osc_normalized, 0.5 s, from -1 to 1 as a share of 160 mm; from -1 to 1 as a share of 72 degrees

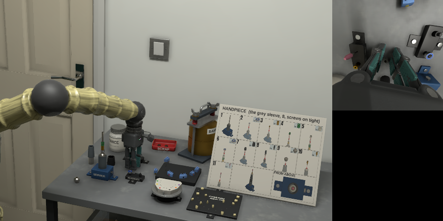R 754 -148 21, 0 0 -100, -57 -82 0, 23. Base. Camera 562 -1902 896, 17 93 -34, 99 -16 5

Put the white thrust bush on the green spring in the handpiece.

[0.000, -0.004, 0.002, 0.000, 0.000, 0.000, 0.85, 0.000, 0.000, 0.000]
